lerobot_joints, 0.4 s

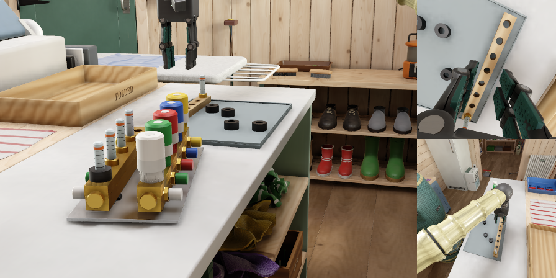R joints 125 37 64 100 -63 -82 -31, 737 -130 147, 0 1 -100, 100 -6 0, 35. Torso joints 502. Camera 471 1144 350, 15 -95 -28, -99 -15 -2
{"j1.pos": 124.5, "j2.pos": 36.9, "j3.pos": 64.5, "j4.pos": 100.2, "j5.pos": -63.5, "j6.pos": -82.2, "j7.pos": -31.0, "grip.pos": 32, "t1.pos": 502.0}

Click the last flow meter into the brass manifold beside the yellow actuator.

{"j1.pos": 126.1, "j2.pos": 46.2, "j3.pos": 61.4, "j4.pos": 102.8, "j5.pos": -66.1, "j6.pos": -84.3, "j7.pos": -34.8, "grip.pos": 32, "t1.pos": 502.2}
